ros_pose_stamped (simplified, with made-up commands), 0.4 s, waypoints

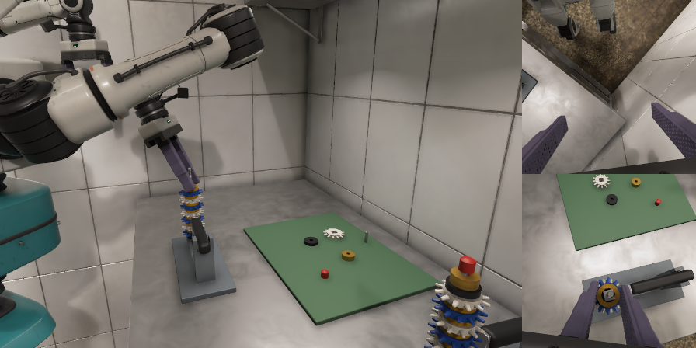R 375 -245 1027, 14 -39 -91, -94 -34 0, 33. L 427 107 1200, 0 0 -100, 0 100 0, 128. Base. Camera -247 -697 1272, 88 38 -29, 39 -92 -1
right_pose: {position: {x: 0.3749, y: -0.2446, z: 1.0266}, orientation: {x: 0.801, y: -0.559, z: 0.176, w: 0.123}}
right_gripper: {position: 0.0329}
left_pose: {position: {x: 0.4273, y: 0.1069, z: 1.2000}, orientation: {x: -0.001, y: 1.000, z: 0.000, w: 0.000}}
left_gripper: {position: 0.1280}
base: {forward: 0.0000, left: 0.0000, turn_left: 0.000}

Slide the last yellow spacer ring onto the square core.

right_pose: {position: {x: 0.3749, y: -0.2447, z: 1.0267}, orientation: {x: 0.801, y: -0.559, z: 0.177, w: 0.123}}
right_gripper: {position: 0.0710}
